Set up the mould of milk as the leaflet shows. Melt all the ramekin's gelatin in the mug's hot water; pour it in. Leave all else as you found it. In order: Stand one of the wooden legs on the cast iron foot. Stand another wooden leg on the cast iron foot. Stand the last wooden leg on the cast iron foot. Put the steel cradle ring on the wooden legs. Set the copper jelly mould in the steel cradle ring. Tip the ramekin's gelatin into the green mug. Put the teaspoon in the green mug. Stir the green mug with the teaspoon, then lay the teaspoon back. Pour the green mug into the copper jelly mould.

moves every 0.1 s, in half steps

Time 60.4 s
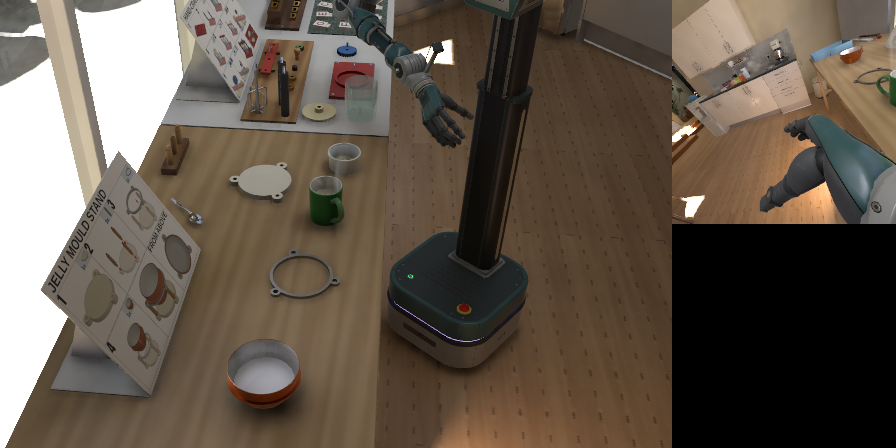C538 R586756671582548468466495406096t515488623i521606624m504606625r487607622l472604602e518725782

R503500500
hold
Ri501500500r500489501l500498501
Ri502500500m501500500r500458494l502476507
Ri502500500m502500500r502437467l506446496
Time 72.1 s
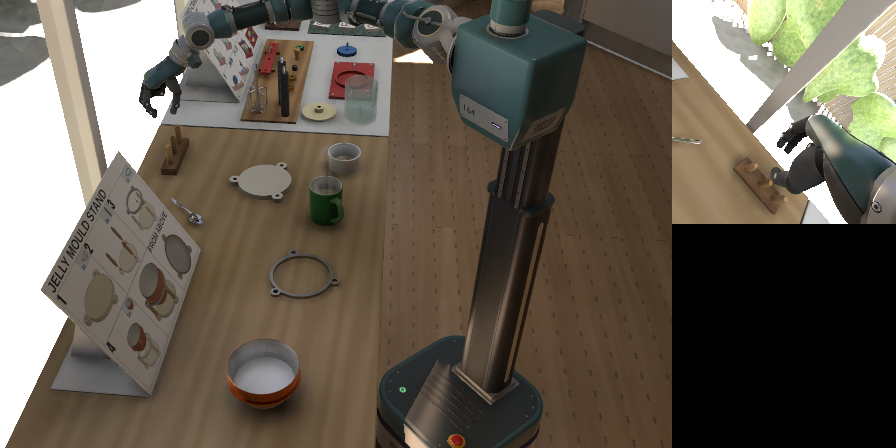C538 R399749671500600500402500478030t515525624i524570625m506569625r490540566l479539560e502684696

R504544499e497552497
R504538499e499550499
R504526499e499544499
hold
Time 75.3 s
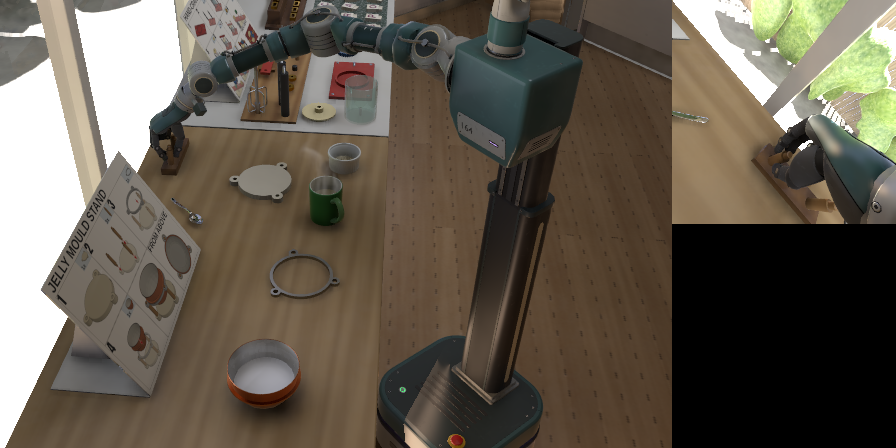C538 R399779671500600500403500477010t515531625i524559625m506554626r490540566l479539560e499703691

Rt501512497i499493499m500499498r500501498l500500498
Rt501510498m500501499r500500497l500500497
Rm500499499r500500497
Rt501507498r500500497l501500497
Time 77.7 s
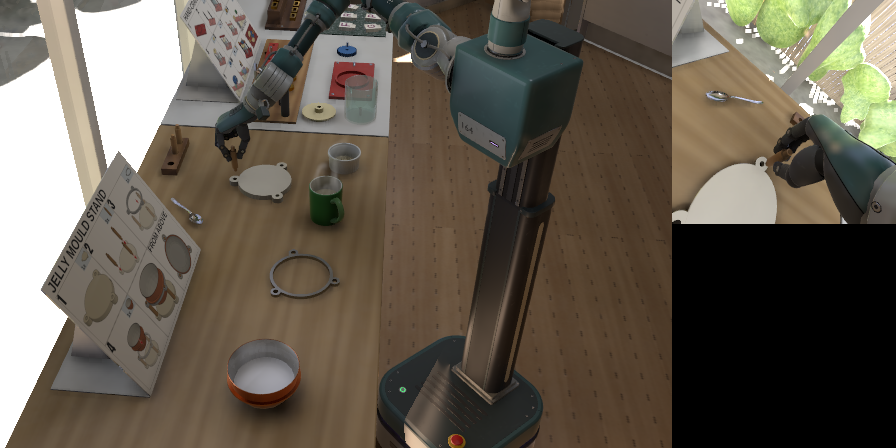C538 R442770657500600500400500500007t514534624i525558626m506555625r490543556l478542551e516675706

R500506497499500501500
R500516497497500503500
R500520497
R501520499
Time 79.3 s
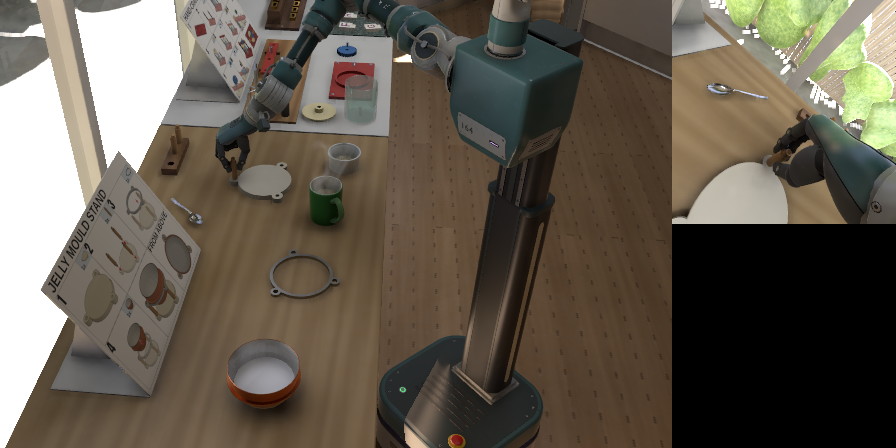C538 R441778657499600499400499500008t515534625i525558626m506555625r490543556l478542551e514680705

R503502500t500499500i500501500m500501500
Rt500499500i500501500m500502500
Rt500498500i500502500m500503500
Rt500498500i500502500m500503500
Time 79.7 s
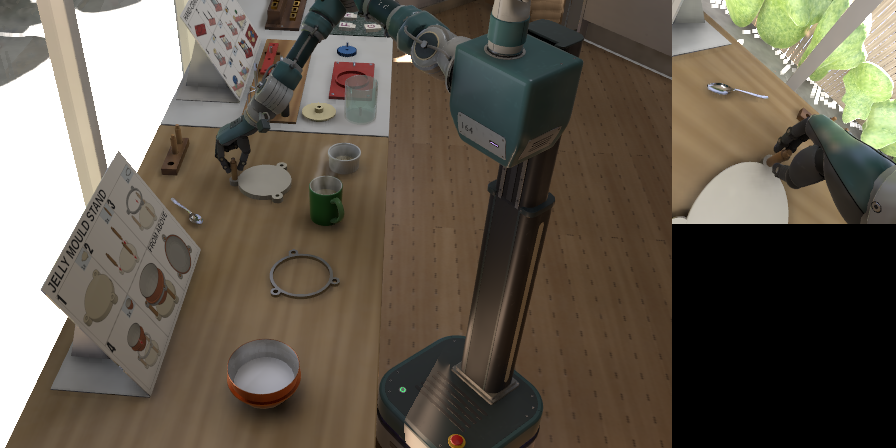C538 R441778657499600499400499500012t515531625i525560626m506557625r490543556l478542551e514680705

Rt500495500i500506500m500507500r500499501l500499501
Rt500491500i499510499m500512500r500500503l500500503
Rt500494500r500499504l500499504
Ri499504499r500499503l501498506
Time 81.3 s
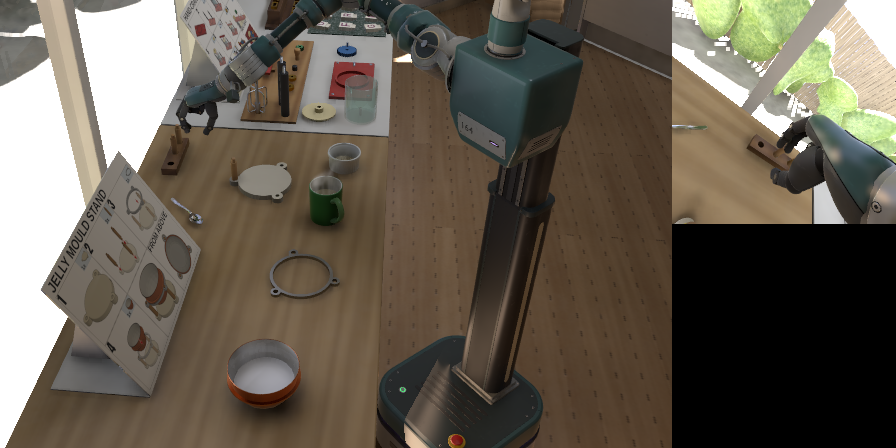C538 R416761673483598504402483506031t514524625i524569625m506569625r490540566l479539560e515678705

R403512558496508479500
R413518551495508474500
R442528535493504479500
R469530519496502487500
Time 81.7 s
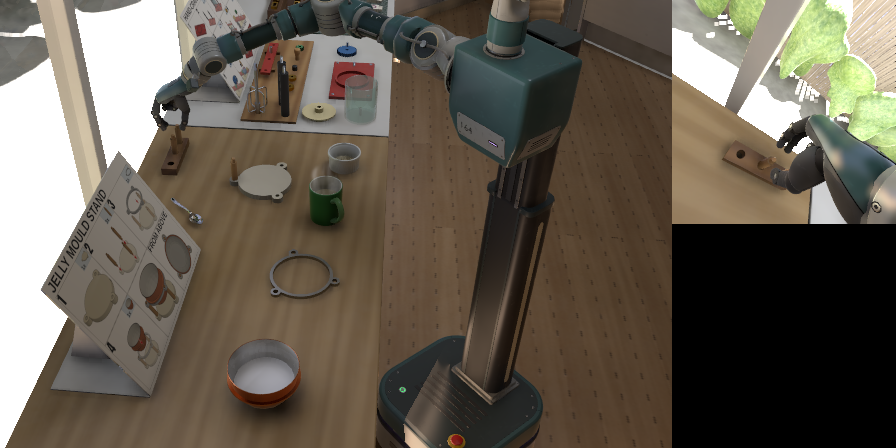C538 R400766682499600499401499510031t514524625i524569625m506569625r490540566l479539560e505692698

R490520507
hold
hold
hold
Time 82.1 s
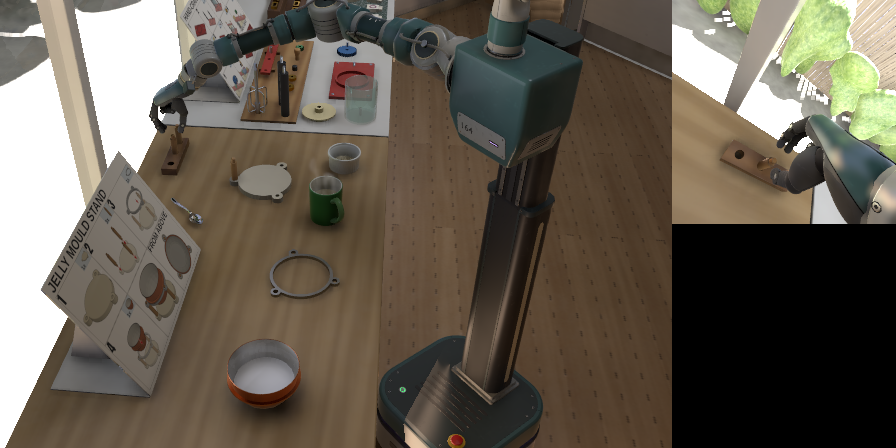C538 R399767683500600500401500511031t514524625i524569625m506569625r490540566l479539560e503696696

R506512500
R506526500
R506538500
R504542499
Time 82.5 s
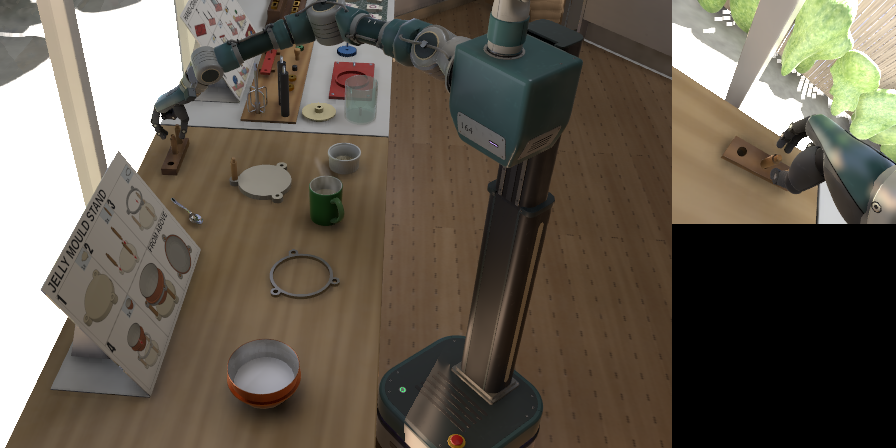C538 R400773683500600500401500511031t514524625i524569625m506569625r490540566l479539560e502697696

R504540499
R504530499
R504514499
R504504499
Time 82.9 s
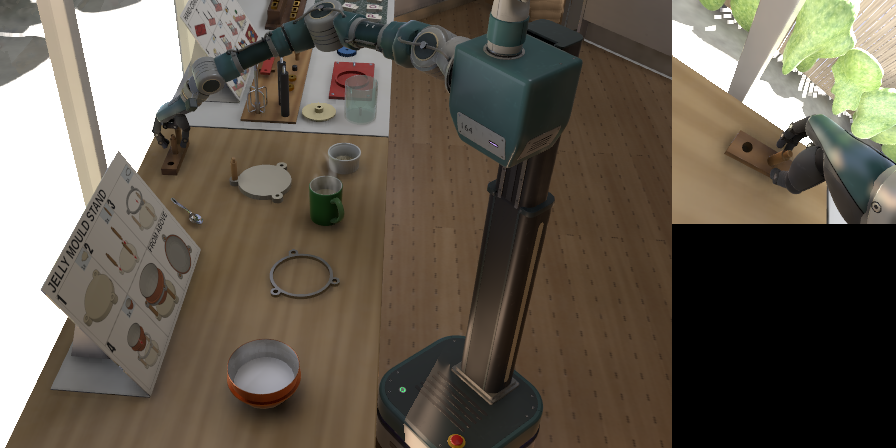C538 R400779683500600500401500511031t514524625i524569625m506569625r490540566l479539560e501701694

hold
hold
Rt501506499i500496500m500495500
hold
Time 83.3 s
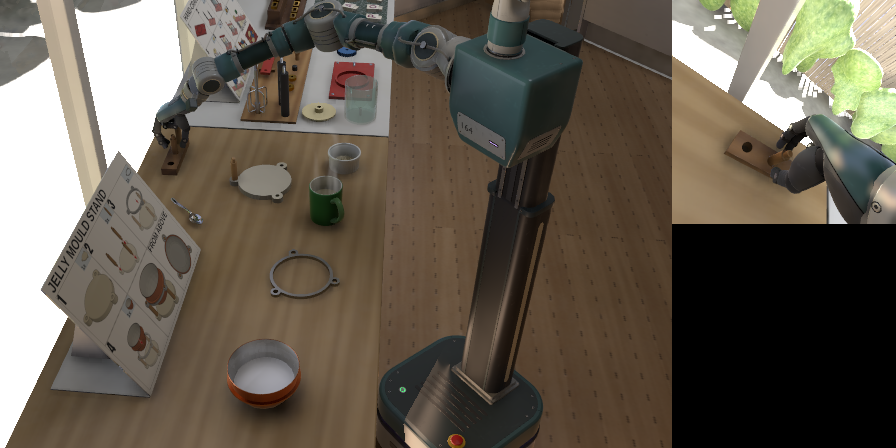C538 R400779683500600500401500511025t515527624i524567625m506567625r490540566l479539560e501701694

Rt500506500i500496500m500495500
Ri500496500m500495500
Rt500503500i500496500m500495500
Rt500504500i500496500m500495500
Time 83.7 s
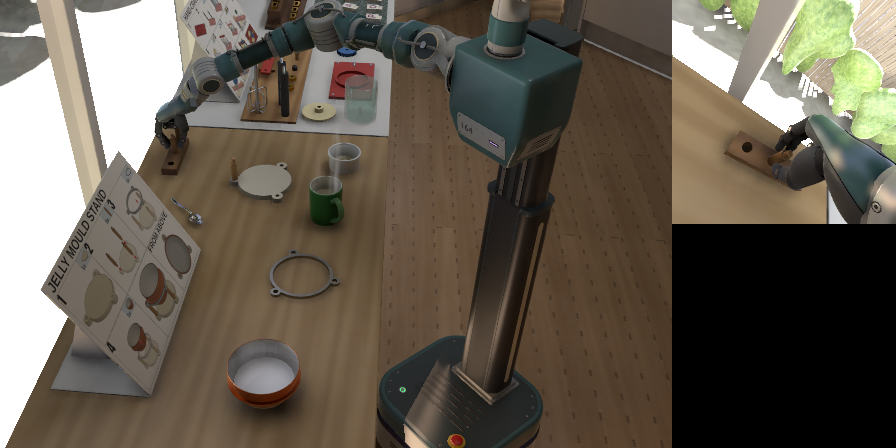C538 R400779683500600500401500511015t515531624i524562625m506560625r490540566l479539560e501701694

Rt500504500i500496500m500495500
Rt500504500i500496500m500495500
Rt500499500i499500500m500495500
Rt500499500i500501500m500495500
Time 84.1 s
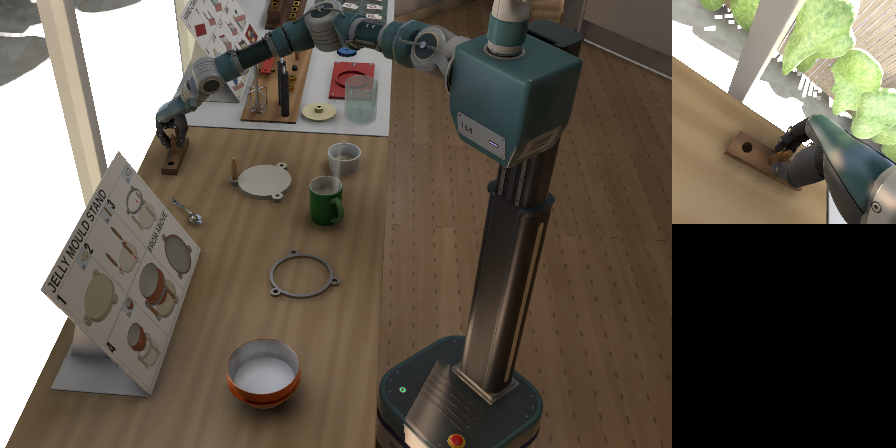C538 R400779683500600500401500511010t515532625i524560625m506555626r490540566l479539560e501701694

Rt500504499i500498500m500499499
Rt501510497i500495499m500499498r500500498l500501498
Rt500507498i499496499r500500497l500500497
Rt501505499m500499499r500500497
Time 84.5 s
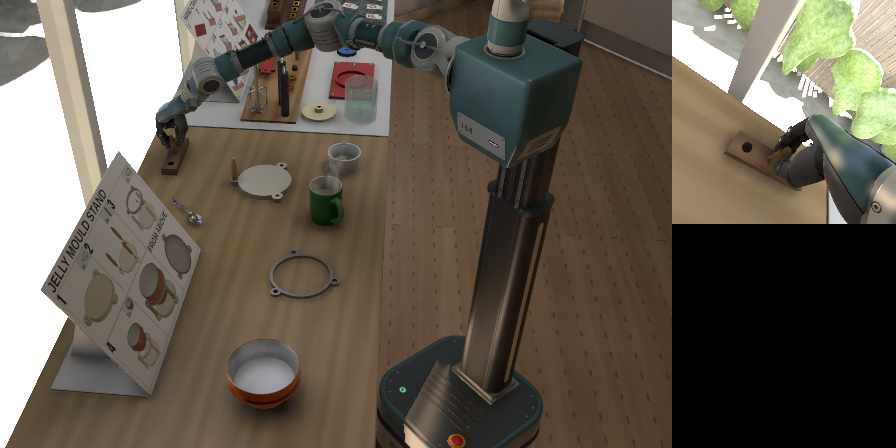C538 R400779683500600500401500511007t514535624i524560626m506554624r490540564l479539558e501701694

Rt501505499i499495498r500500497l501500497
Rt502505499m500499500r500500497
Rr500500497l501501498
R504484499t502506499r500501497l500501498
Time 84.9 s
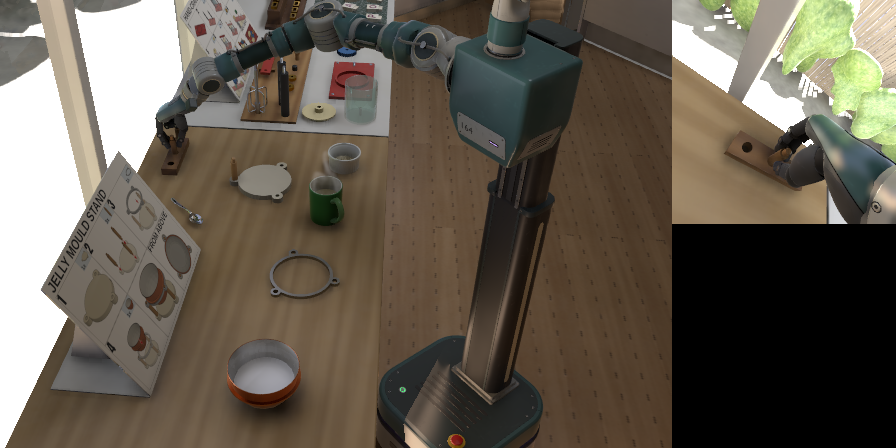C538 R400779683500600500401500511007t515535624i524560625m506553624r490540561l479540555e501701694

R504462499
R520442497l500501498
R548436492501502499500t502506498i499494499r499501498
R579444489501504499500
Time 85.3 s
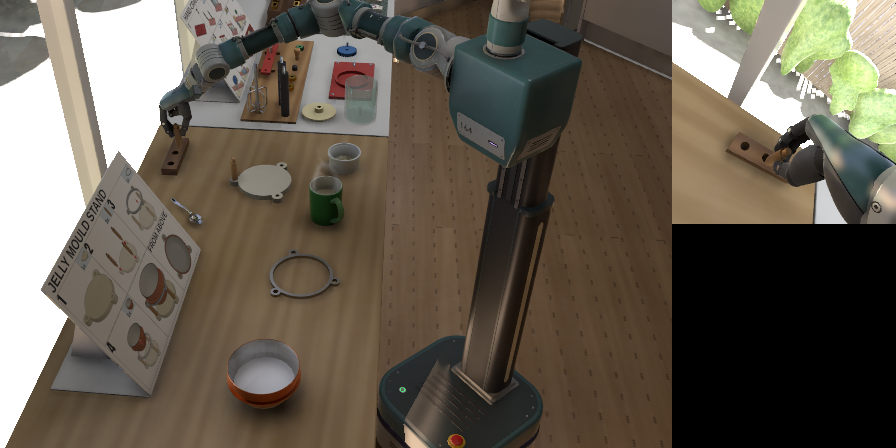C538 R405768682500600501401500512006t515535624i525560626m506553624r490542558l479541553e505693699

R605464484500504500500t502507498i498493498
R619484481499504499500r500501498l500501499e555412533
R623494480499504499500t502508498m500498500
R622496481499506499500i499493498
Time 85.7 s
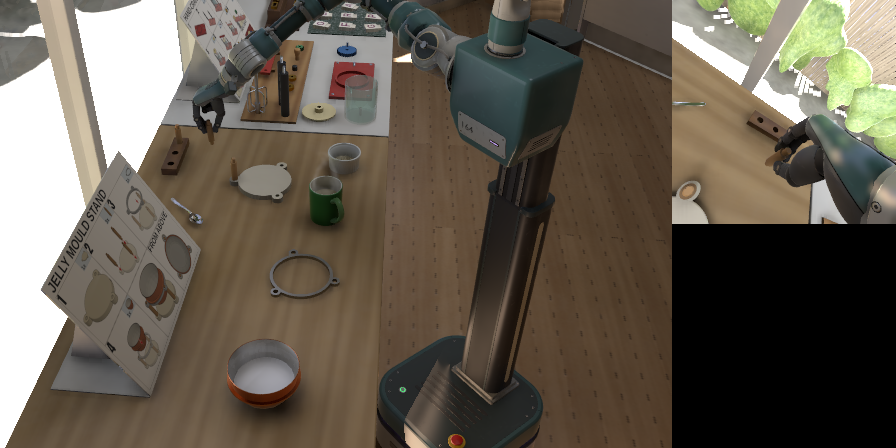C538 R428764679499600501401499515006t515535624i524560626m506553625r490542556l478542552e516674706

R622500481499506499500
R623500480
R623502480499504499500
R619504481499506499500
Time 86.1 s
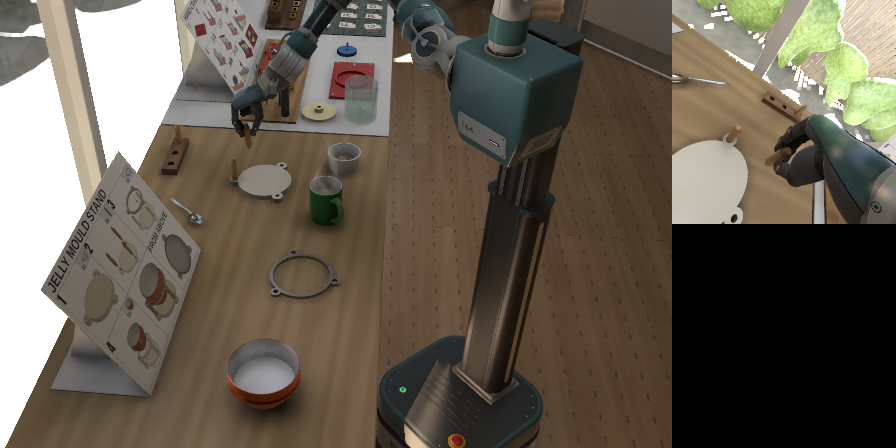C538 R453764675499600500402499518006t515535624i524560626m506552625r490542556l478542551e527663709

R615508483
R595516485499504499500
R567524488i498492497r500501499l500500499
R537524492
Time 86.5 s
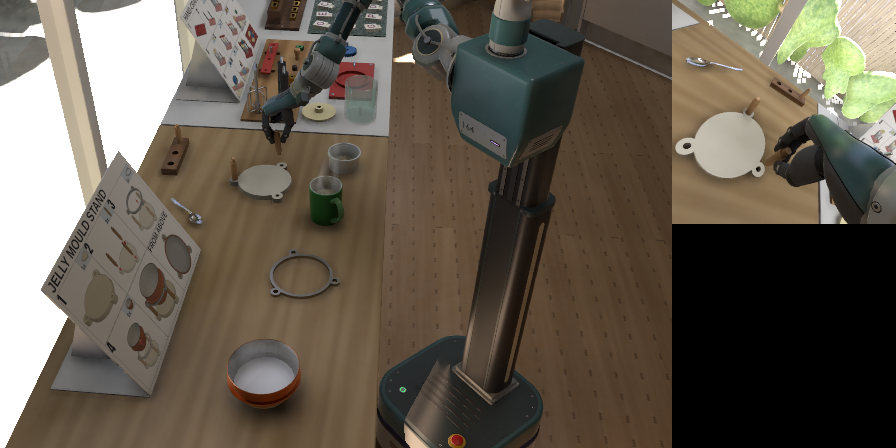C538 R470768673500600499402500521006t515535624i524560626m506552625r490543556l478542551e535661711

R516514496501500499500
R504504499
hold
hold
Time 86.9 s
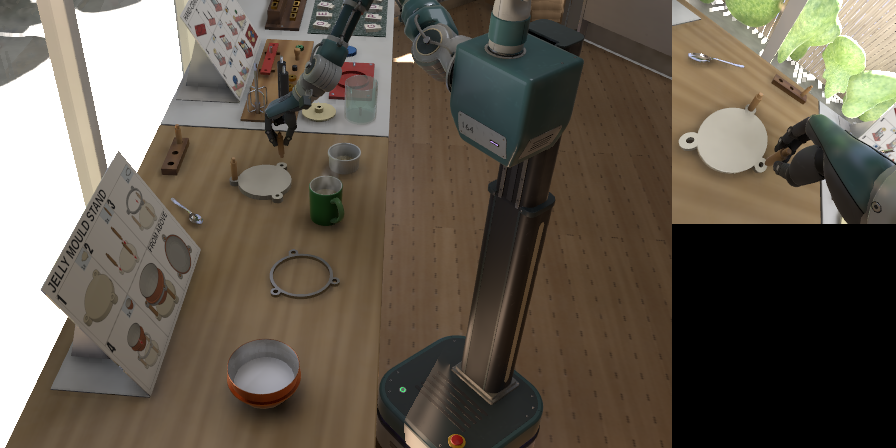C538 R471769673500600500402500521006t515535624i524560626m506552625r490543555l478542551e535662712

Rt503509497m500501500
hold
R499500499
hold
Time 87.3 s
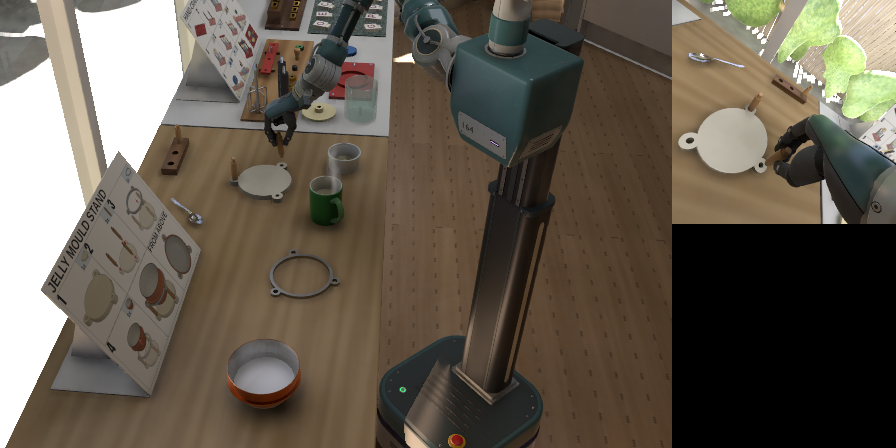C538 R470769673500600500402500521006t515536624i524560626m506553625r490543555l478542551e534662712

hold
hold
R506510500497500506500
R510518502494500511500
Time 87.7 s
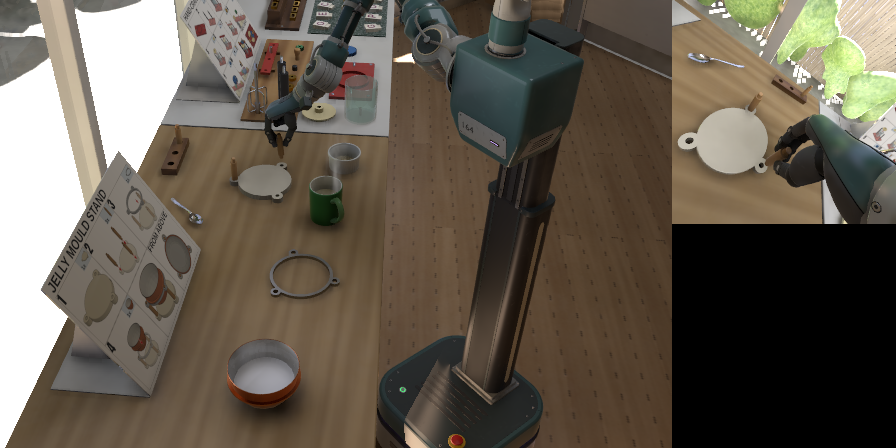C538 R471771673498600499402498521006t515536624i524560626m506553625r490543555l478542551e535663712

R508522500493500510500
R504518499
R501516499
R501512499
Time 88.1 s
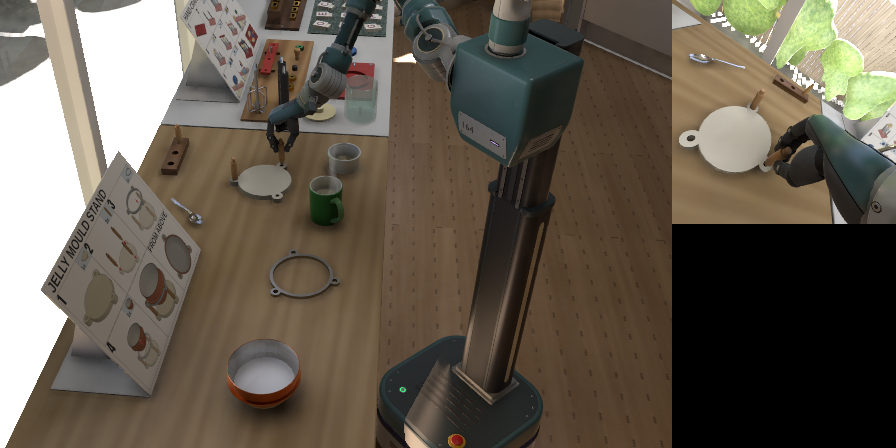C538 R471774673495600496402496521006t515536624i524560626m506553625r490543555l478542551e535667713

R501512499
R501512499
R501512499
R501510499
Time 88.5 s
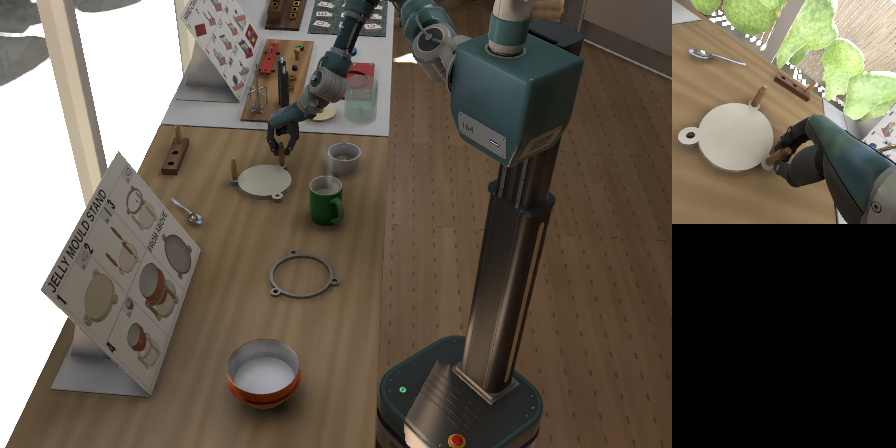C538 R471777673495600496402496521006t515536624i524560626m506553625r490543555l478542551e534668713

hold
hold
R501500499
hold
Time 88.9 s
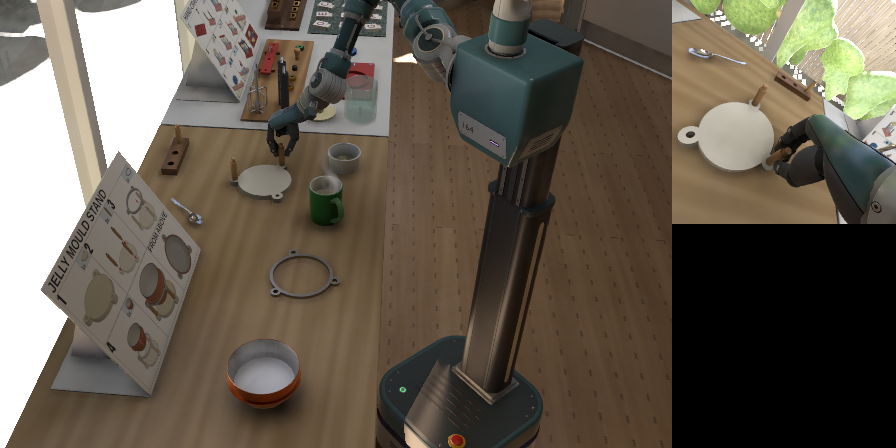C538 R471778673495600496402496521006t515536624i524560626m506553625r490543555l478542551e533669713

Rt502506499i499494498
R501500499t501502500i500498500
R501502499t500499500i500501500
Ri500501500m500502500
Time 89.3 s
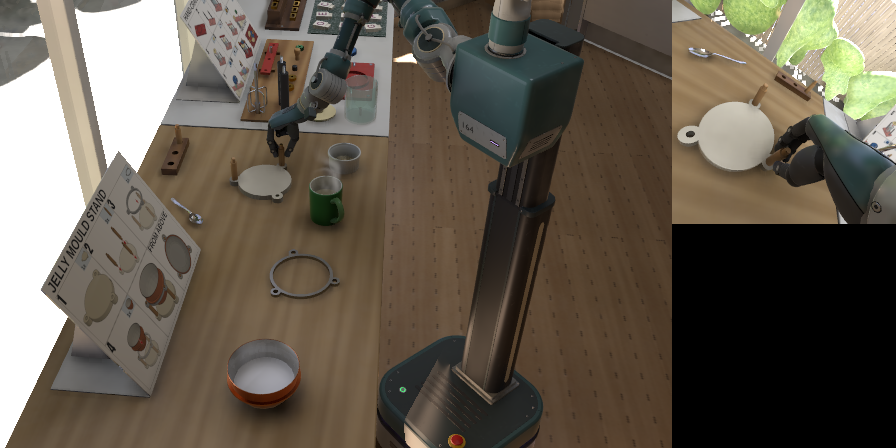C538 R471778673495600496402496521008t515534624i524562626m506553625r490543555l478542551e533669713

Rt500498499i499502499m500503500
Rt500498500i500502500m500503500
Rt500494500i500505500m500508500r500499501l500499501
Rt500491500i500508500m500513500r500499502
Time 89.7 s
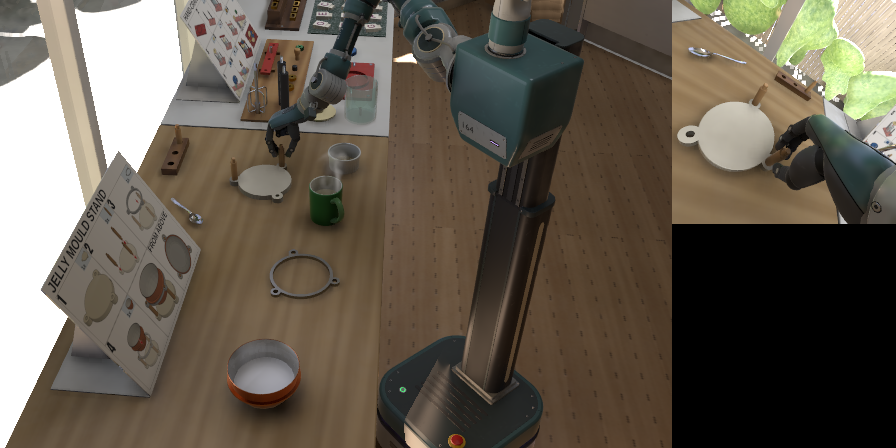C538 R471778673495600496402496521017t515530624i524566626m506560624r490543556l478541551e533669713

Ri500505500m500512501r500498506l501498505
Rr500499504l501499504
Rr500497504l501499506
R501494499r500499505
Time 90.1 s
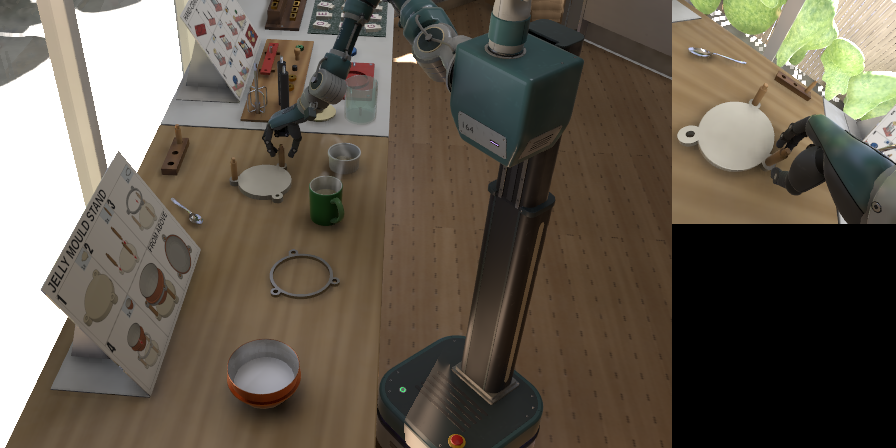C538 R471778673495600496402496521030t514524624i524569626m506569625r490540562l479540557e533669713

R501476499l501499503
R501452499r500501503l500500502
R494428503503502503500l500500501
R477418508503504509500
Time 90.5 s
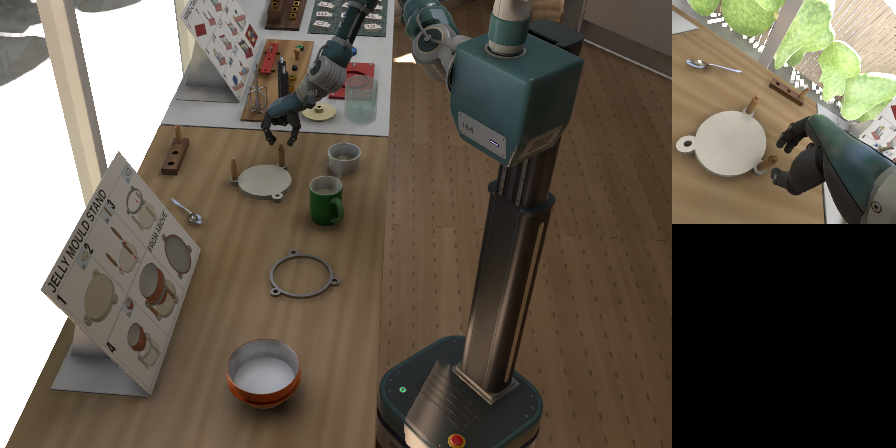C538 R470767674493600497403494522030t514524624i524569626m506569625r490540566l479539559e537664713

R445434518505510517500
R415460527508516526500
R396486529510518527500
R392496530508518526500
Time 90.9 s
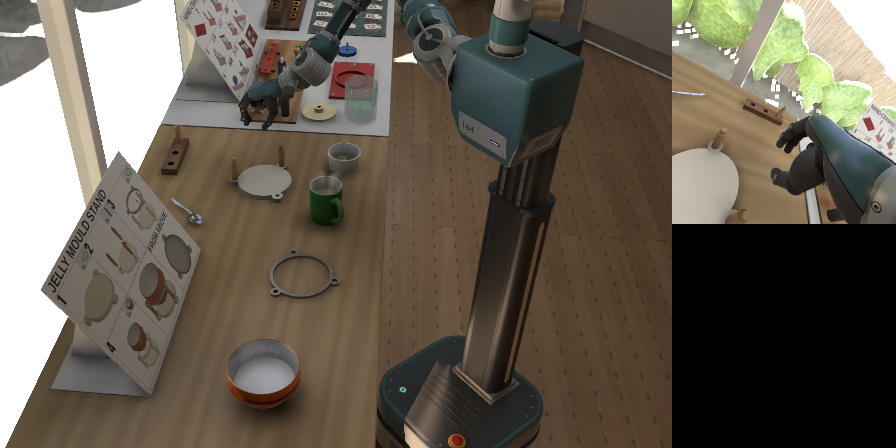C538 R452760680477597504408477531030t514524624i524569626m506569625r490540566l479539559e536665713

R394500529507518518500
R395500530506518511500
R394502531501518501500
R391504534497518491500
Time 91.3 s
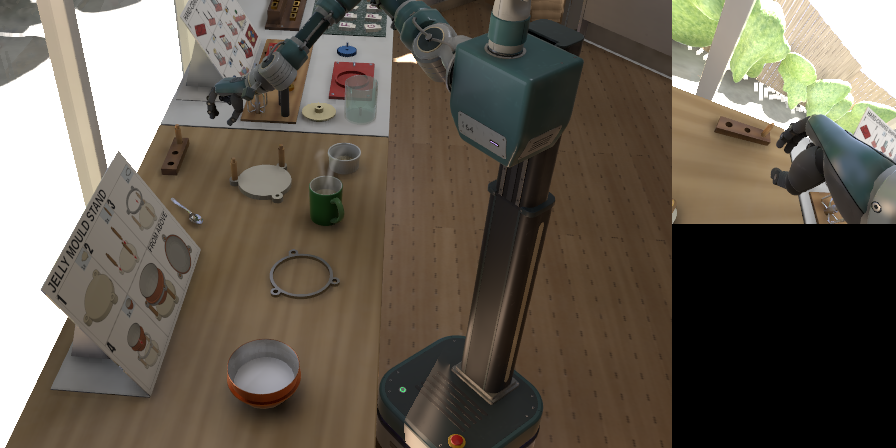C538 R430760687474596509414472542030t514524624i524569626m506569625r490540566l479539559e525674711

R388506534493518482500
R389508533489518474500
R396512531488518473500
R408516529489516474500
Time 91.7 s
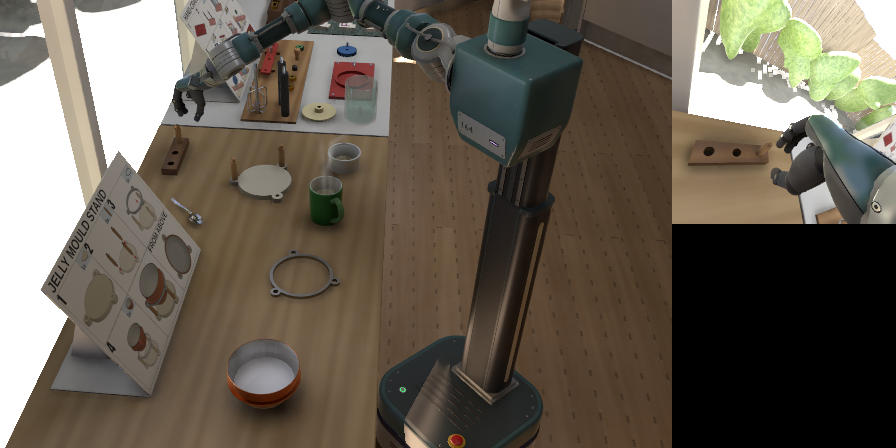C538 R408763694492600503416491554030t514524624i524569626m506569625r490540566l479539559e510686703

R432522519492510480500
R459526512494506489500
R484516507499504496500
hold
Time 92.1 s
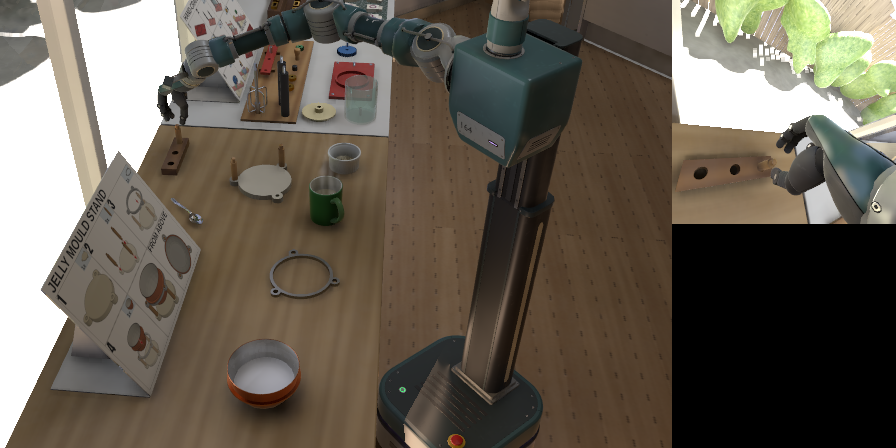C538 R400767696501600500419500558030t514524624i524569626m506569625r490540566l479539559e501695694

hold
hold
hold
hold
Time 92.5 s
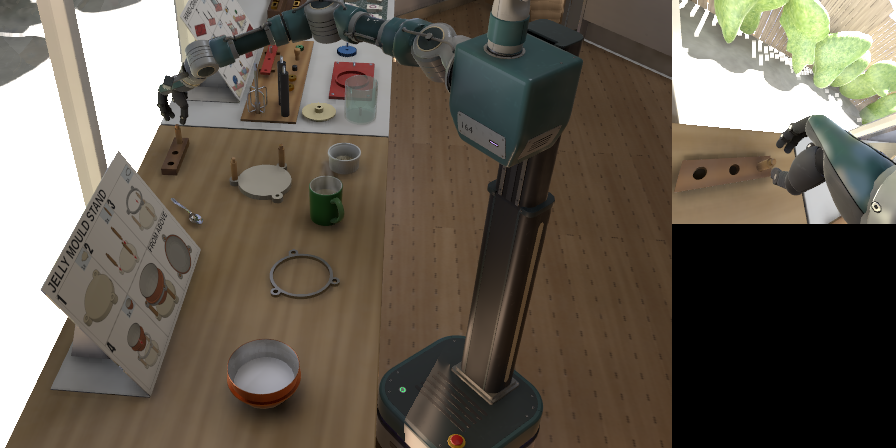C538 R400767696500600500419500558030t514524624i524569626m506569625r490540566l479539559e501695694

hold
hold
hold
R509510497
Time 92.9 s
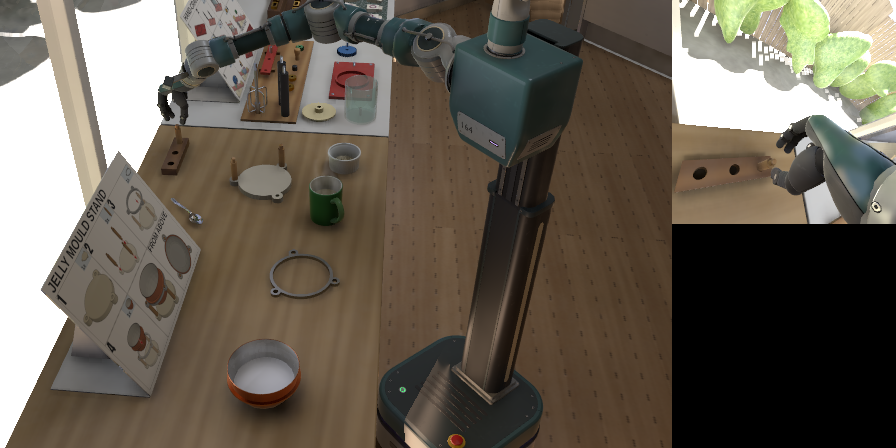C538 R400767696500600500419500558030t514524624i524569626m506569625r490540566l479539559e501695694

R510524496
R509538497499498499500
R506542500
R504538499
